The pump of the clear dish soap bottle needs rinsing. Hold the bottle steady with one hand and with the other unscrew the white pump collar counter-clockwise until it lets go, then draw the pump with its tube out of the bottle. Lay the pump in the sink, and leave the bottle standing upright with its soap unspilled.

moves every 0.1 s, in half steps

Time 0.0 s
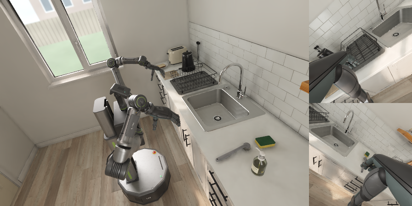C535 R484670427500600500597500523114t518487647i525624648m505625649r485625645l467623622e423672367 L467703645500600500403500477114t518513647i525376648m505376649r485375645l467377622e358648660

R498498500 L498498500
R498496500 L498496500
R498490500e500492500 L498490500e500492500
R496482501e504486499 L496482501e500484502
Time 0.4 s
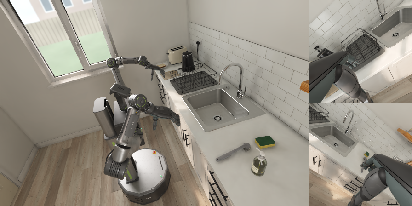C535 R484670427499600500597501523114t518487647i525624648m505625649r485625645l467623622e422671367 L467702645500600500403500477114t518513647i525376648m505376649r485375645l467377622e358648659

R496472501e508478497 L498472500e500474502
R498464500e504466499 L498464500e500464500
R498454500e500456500 L498454500e502454500
R498446500e492444503 L498446500e500446498
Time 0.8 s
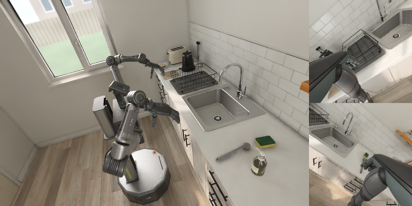C535 R484664427499600500597501523114t518487647i525624648m505625649r485625645l467623622e422665367 L467697645500600500403500477114t518513647i525376648m505376649r485375645l467377622e358642660

R496436501e477430508 L498438500e499440494
R496432501e470424513 L498434500e498438490
R496436501e481432507 L496438501e499442494
R498440500e490440504 L496440501e499444496
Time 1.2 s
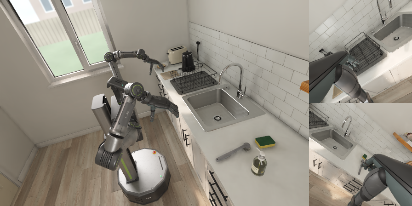C535 R483652427499600500597501523114t518487647i525624648m505625649r485625645l467623622e418653369 L467684645500600500403500477114t518513647i525376648m505376649r485375645l467377622e358632658

R498444500e500446500 L498446498e500446500
R500444500e500446500 L500446500e500446500
R498444500e502448500 L498446498e500446500
R496444501e500446500 L496444501e500446500
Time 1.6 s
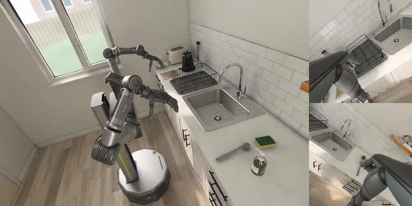C535 R484642427499600500597500523114t518487647i525624648m505625649r485625645l467623622e418644369 L467675645500600500403500477114t518513647i525376648m505376649r485375645l467377622e358623658

R496446501e504450497 L496446501e500446500
R496446501e500448500 L498444500e500446500
R498448500e504450499 L498446500e500448500
R498448500e504450499 L498448500e500448500
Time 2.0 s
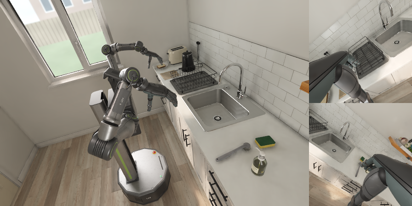C535 R484633427499600500597500523114t518487647i525624648m505625649r485625645l467623622e418635369 L467666645500600500403500477114t518513647i525376648m505376649r485375645l467377622e358613658

R498446498e500448500 L498446500e500448500
R496446499e500448500 L498448500e500448500
R496446501e500448500 L498448500e500448500
R496446501e500446500 L496446499e500446500
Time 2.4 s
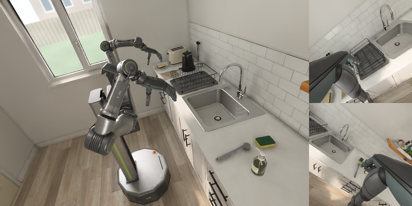C535 R484624427499600500597501523114t518487647i525624648m505625649r485625645l467623622e418626369 L467657645500600500403500477114t518513647i525376648m505376649r485375645l467377622e358604658

R498448500e504450499 L496448499e500448500
R498450500e506452497 L496448501e500448500
R498448500e502450500 L498448500e500448500
R498446500e498446500 L498446500e500446500
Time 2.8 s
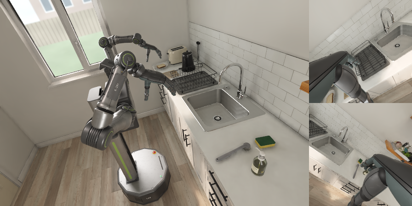C535 R484616427499600500597501523114t518487647i525624648m505625649r485625645l467623622e419617369 L467648645500600500403500477114t518513647i525376648m505376649r485375645l467377622e357596659

R496444501e498446500 L498446500e500446500
R496446501e504450499 L496446501e500448500
R496446501e500448500 L496446501e500446500
R498446500e498446500 L498446500e500446498
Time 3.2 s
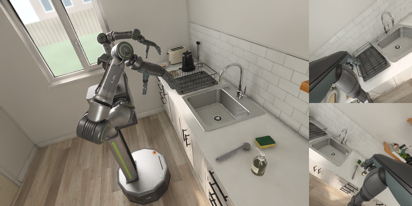C535 R484606427499600500597500523114t518487647i525624648m505625649r485625645l467623622e418608369 L467639645500600500403500477114t518513647i525376648m505376649r485375645l467377622e357586659

R498446500e498446500 L498446500e500446498
R496446499e500448500 L498446500e500446500
R496448499e502450500 L496448501e500448500
R496448501e502452500 L496450501e500450500
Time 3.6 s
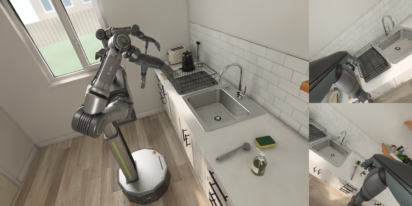C535 R484599427499600500597501523114t518487647i525624648m505625649r485625645l467623622e418599369 L467631645500600500403500477114t518513647i525376648m505376649r485375645l467377622e358577658

R498450500e510454496 L496452499e500450502
R498456500e527464490 L498456498e501452508
R498464500e533476489 L498464500e501460508
R498474500e525482492 L498474500e503472506
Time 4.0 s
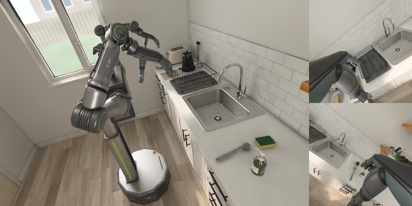C535 R484590427500600500597500523114t518487647i525624648m505625649r485625645l467623622e422592367 L467623645500600500403500477114t518513647i525376648m505376649r485375645l467377622e358569660

Re508488497 L498484500
hold
R494496499
hold
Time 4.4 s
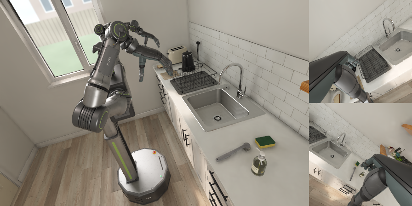C535 R484589427499600500597500523114t518487647i525624648m505625649r485625645l467623622e423591367 L467622644500600500403500477114t518513647i525376648m505376649r485375645l467377622e358567660

hold
hold
hold
hold
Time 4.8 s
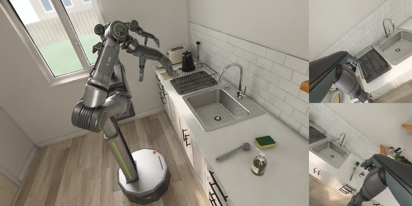C535 R484589427499600500597501523114t518487647i525624648m505625649r485625645l467623622e423591367 L467622645500600500403500477114t518513647i525376648m505376649r485375645l467377622e358567660

Li501500500r500510501l500502501
Li502500500m501500500r500544495l502524508
Li503500500m502500500r502573464l506560497
Lm503500500r503562440l509573465
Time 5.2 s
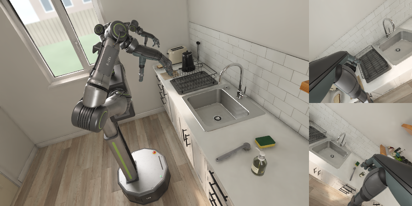C535 R484589427499600500597501523114t518487647i525624648m505625649r485625645l467623622e423591367 L467622645500600500403500477114t518513647i528376649m506376649r486438625l470423627e358567660

Lm502500500r502530447l506548443
Lr501506472l503516456
Lr501501493l500499479
Lr501500497
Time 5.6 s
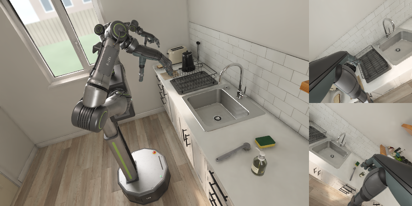C535 R484589427499600500597501523114t518487647i525624648m505625649r485625645l467623622e423591367 L467622645500600500403500477114t518513647i528376648m508376649r488453584l475454575e358567660

R498498500 Lr500500497l500499497
R502498500502498500500 Ll500500498
R510498500 Lr500500497
R522498500506494501500
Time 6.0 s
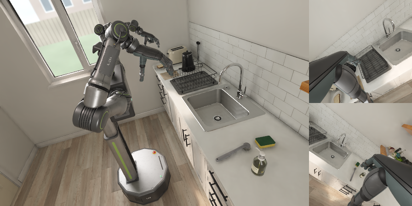C535 R484589427499600501597500524114t518487647i525624648m505625649r485625645l467623622e424591367 L467622645500600500403500477114t518513647i528376648m508376649r488453580l475454571e358567660

R534500498509492503500
R546502498511488502500 Lr500499499
R558504497512488502500
R570508495514486502500
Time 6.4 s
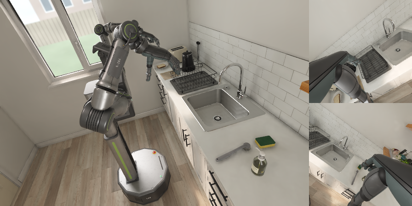C535 R492590427497600506596501530114t518487647i525624648m505625649r485625645l467623622e429593366 L467622645500600500403500477114t518513647i528376648m508376649r488452579l475454571e358567660

R580512493519486503500
R592520491521484503500
R601526487523486502500
R609536484525486502500
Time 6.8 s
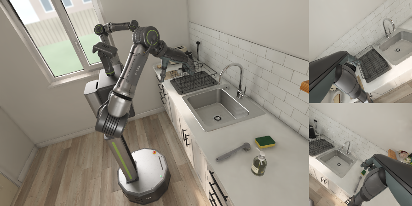C535 R510593425494598520592498539114t518487647i525624648m505625649r485625645l467623622e441599365 L467622645500600500403500477114t518513647i528376648m508376649r488452579l475454571e358567660

R614548481527488502500
R620560476527490504500
R621574472527494504500
R620586468527496502500
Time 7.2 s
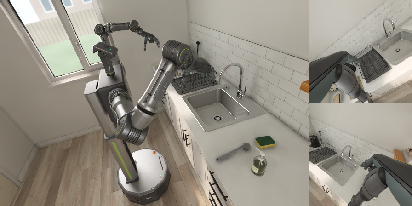C535 R531604422489593535590494544114t518487647i525624648m505625649r485625645l467623622e456612365 L467622644500600500403500477114t518513647i528376648m508376649r488452579l475454571e358568660

R618600466527498502500
R614614463525500502500
R605624462525502504500
R599634461523506504500
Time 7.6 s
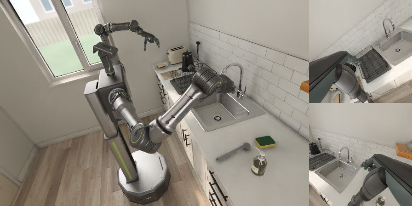C535 R548621417487587548589489543114t518487647i525624648m505625649r485625645l467623622e466628366 L467622644500600500403500477114t518513647i528376648m508376649r488452579l475454571e357568660

R587638461521508505500
R575640463517510505500
R563640465515510504500
R552636469513510504500
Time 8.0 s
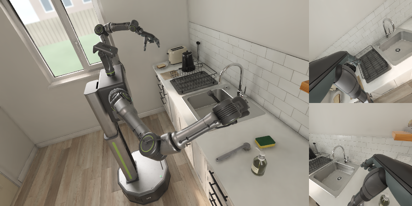C535 R563645411487580559592487538114t518487647i525624648m505625649r485625645l467623622e472644368 L467622644500600500403500477114t518513647i528376648m508376649r488452579l475454571e357568660

R542628471511510504500
R533614476509508505500
R523600480507508505500
R516582485505506503500
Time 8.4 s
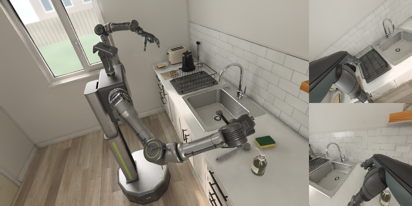C535 R570668406487575565594488532114t518487647i525624648m505625649r485625645l467623622e474657370 L467622644500600500403500477114t518513647i528376648m508376649r488452579l475454571e357568660

R508562489502506502500
R503540493500504502500
R500520498
R498506500
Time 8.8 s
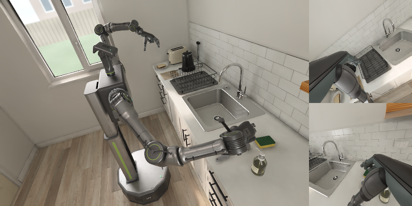C535 R571675405488574566595489530114t518487647i525624648m505625649r485625645l467623622e474662371 L467622644500600500403500477114t518513647i528376648m508376649r488452579l475454571e357568660

hold
hold
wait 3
R494494503
R492494503
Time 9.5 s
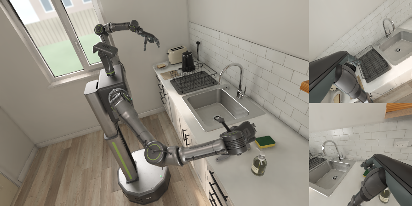C535 R571675405488574566595489529114t518487647i525624648m505625649r485625645l467623622e474662371 L467622644500600500403500477114t518513647i528376648m508376649r488452579l475454571e357568660

hold
hold
R496496503
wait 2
L497498505
L501496506502500498500
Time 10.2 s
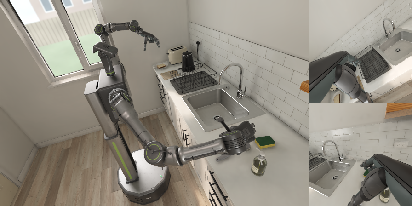C535 R571675405488574566595489529114t518487647i525624648m505625649r485625645l467623622e473661371 L467622644500600500403500477114t518513647i528376648m508376649r488452579l475454571e357568660

L508494511503498493500
L517490517504498489500
L526484524506496485500
L535478531507496483500
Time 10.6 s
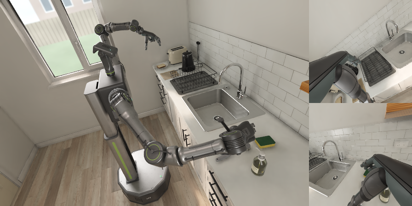C535 R571675405488574566595489529114t518487647i525624648m505625649r485625645l467623622e473661371 L471620647506600503403506476114t518513647i528376648m508376649r488452579l475454571e358568660

L542474536509496478500
L549470539510498476500
L553462542514498471500
L558458545515500469500
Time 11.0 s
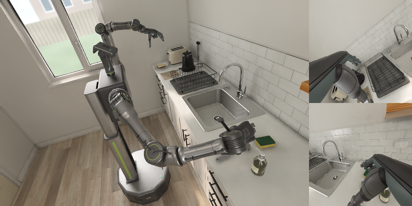C535 R571675405488574566595489529114t518487647i525624648m505625649r485625645l467623622e473661371 L481614654520598510406521475114t518513647i528376648m508376649r488452579l475454571e360566659

L560452543517502467500
L564448542517504467500
L563446538519508467500
L562444534519510467500
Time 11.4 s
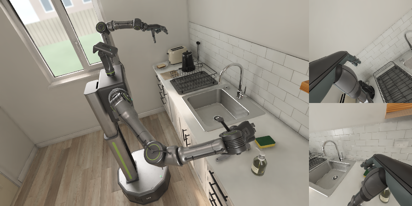C535 R571675405488574566595489529114t518487647i525624648m505625649r485625645l467623622e473661371 L493605661538591518411541481114t518513647i528376648m508376649r488452579l475454571e363564658

L559444529519514467500
L557446523521518468500
L553452516522522472500
L550458508522526476500
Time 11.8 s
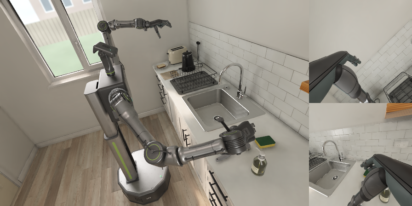C535 R571675405488574566595489529114t518487647i525624648m505625649r485625645l467623622e473661371 L503597665553581524417556494114t518513647i528376648m508376649r488452579l475454571e367562656

L544468499521530480500
L537478494522532486500
L531490489521534491500
L522498488522534496500
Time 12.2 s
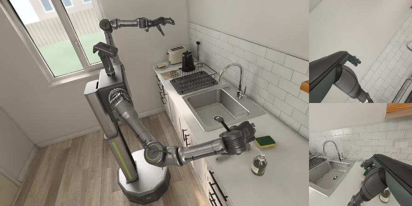C535 R571675405488574566595489529114t518487647i525624648m505625649r485625645l467623622e473661371 L513593663565573522424562520114t518513647i528376648m508376649r488452579l475454571e373560655

L516510485520534501500
L508520487519534507500
L502530488518534511500
L496540488517532515500
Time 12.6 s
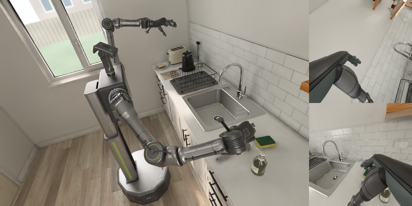C535 R571675405488574566595489529114t518487647i525624648m505625649r485625645l467623622e473661371 L516597659566573518428555542114t518513647i528376648m508376649r488452579l475454571e378559654

L490546491515530518500
L485550496516526522500
L482550499514524524500
L478550502514520524500
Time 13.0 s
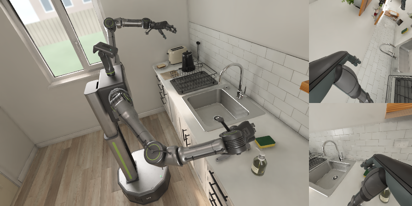C535 R571675405488574566595489529114t518487647i525624648m505625649r485625645l467623622e473661371 L514606658559580515430541558114t518513647i528376648m508376649r488452579l475454571e382558654

L477548506512518522500
L477544508510516523500
L477540510509512521500
L479534509507510519500
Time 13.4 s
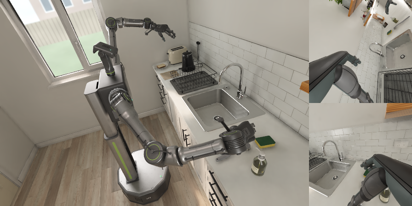C535 R571675405488574566595489529114t518487647i525624648m505625649r485625645l467623622e473661371 L510614659549586515431528566114t518513647i528376648m508376649r488452579l475454571e386558654

L481526507507508515500
L483518507504506512500
L487512506
hold
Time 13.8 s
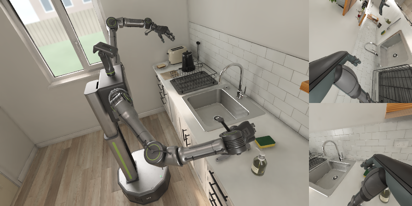C535 R571675405488574566595489529114t518487647i525624648m505625649r485625645l467623622e473661371 L508617660544588516431522569114t518513647i528376648m508376649r488452579l475454571e388558654

L492502503500500502500
hold
hold
hold
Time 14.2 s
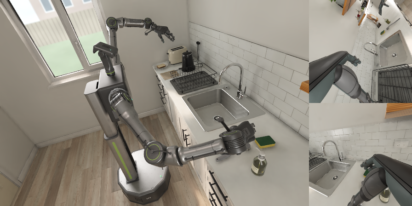C535 R571675405488574566595489529114t518487647i525624648m505625649r485625645l467623622e473661371 L507618660544589516431521569114t518513647i528376648m508376649r488452579l475454571e388558654

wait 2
L494498503
L492498503
hold
L492498503
hold
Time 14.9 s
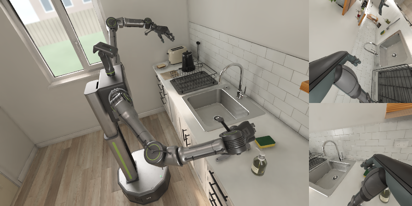C535 R571675405488574566595489529114t518487647i525624648m505625649r485625645l467623622e473661371 L507617660544589516431521569114t518513647i528376648m508376649r488452579l475454571e387558654

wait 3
L496498503500500498500
L496496503497498496500
L496494503495498495500
L497492505491496493500
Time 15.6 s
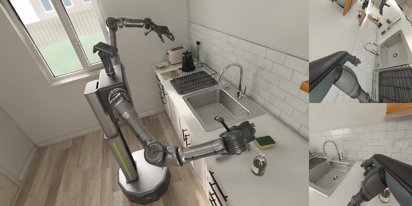C535 R571675405488574566595489529114t518487647i525624648m505625649r485625645l467623622e473661371 L507617660545588516431523569114t518513647i528376648m508376649r488452579l475454571e386559655

L497490505489494492500
L499488506484492490500
L499484506482492489500
L499482508480490487500
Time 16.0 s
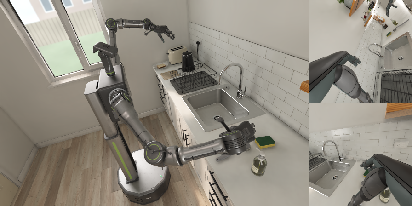C535 R571675405488574566595489529114t518487647i525624648m505625649r485625645l467623622e473661371 L508615661549587510430532563114t518513647i528376648m508376649r488452579l475454571e384561658

L498480511477490485500
L498478512473488484500
L498478514471486484500
L499476516467484483500
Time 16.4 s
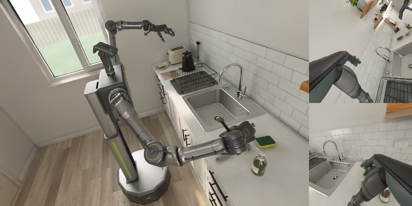C535 R571675405488574566595489529114t518487647i525624648m505625649r485625645l467623622e473661371 L509611662556583501429547553114t518513647i528376648m508376649r488452579l475454571e380566663

L497476519465484483500
L495476521461484484500
L494478523459484484500
L494480523457482485500
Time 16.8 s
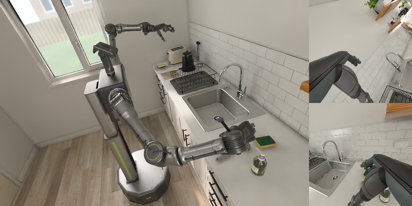C535 R571675405488574566595489529114t518487647i525624648m505625649r485625645l467623622e473661371 L510607664564576489430563533114t518513647i528376648m508376649r488452579l475454571e376574670

L494484525455482485500
L492486528451482486500
L492490528449482488500
L492496528446484491500
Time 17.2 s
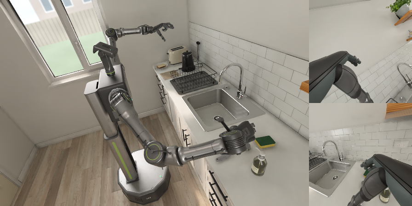C535 R571675405488574566595489529114t518487647i525624648m505625649r485625645l467623622e473661371 L511604668572566476434575506114t518513647i528376648m508376649r488452579l475454571e371585678

L492502526444484493500
L492508524442486495500
L493516519443488497500
L494520515441492502500
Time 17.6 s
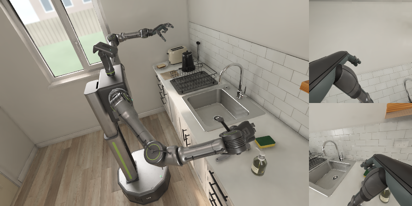C535 R571675405488574566595489529114t518487647i525624648m505625649r485625645l467623622e473661371 L511605671576553463437573475114t518513647i528376648m508376649r488452579l475454571e369599686

L497528507440494504500
L498532498440498506500
L500538488438500508500
L503540479439504512500
